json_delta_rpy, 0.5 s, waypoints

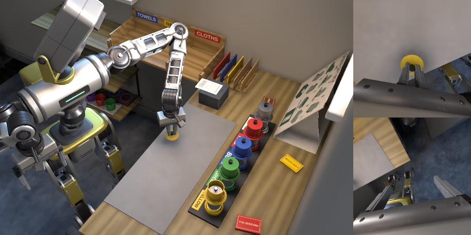R 287 -227 349, 0 0 -100, 0 -100 0, 110. L 248 315 63, 0 0 -100, -47 -88 0, 14. Base. Camera 994 -350 1209, -50 47 -73, 69 72 -2

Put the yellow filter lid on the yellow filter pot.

{"right": {"position": {"x": 0.6, "y": -0.2, "z": -0.3}}, "left": {"position": {"x": 163.6, "y": -55.1, "z": 78.1}, "grip": 0.09}, "base": {"forward": -0.1, "left": 0.0, "turn_left": 0.0}}
